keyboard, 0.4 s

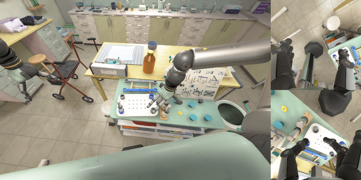R 174 533 300, -4 100 -2, -81 -4 -59, 41, tips 0 -30 145, 23 102 129, 0 29 146, -23 102 130. L -497 400 312, 0 100 -1, 64 1 77, 126, tips 0 76 145, 23 -74 147, 0 -74 147, -23 -74 147. Base. Camera 765, 0 80 59, 100 0 0

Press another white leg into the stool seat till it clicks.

R> d54 f9 s5 e3 L> d1
